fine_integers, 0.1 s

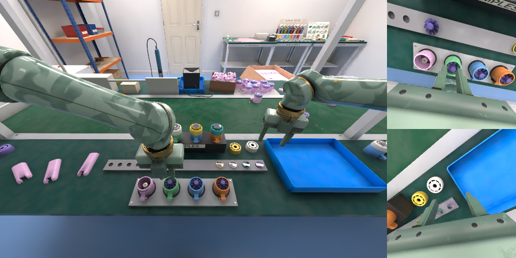R 568 -298 94, -1 0 -100, -34 -94 0, 66. L 429 81 88, 0 0 -100, -1 -100 0, 22. Base. Head 0 42. Camera 231 -1 457, 74 0 -67, 0 -100 0
56752,-29845,9437,-30927,5416,131,6639,42941,8088,8788,31388,-98,-62,2229,0,0,0,12,7336

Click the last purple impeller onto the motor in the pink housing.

56770,-29793,9407,-30933,5419,138,6639,46096,10884,9233,31390,-81,-96,2229,-17,-3,-2,26,7335
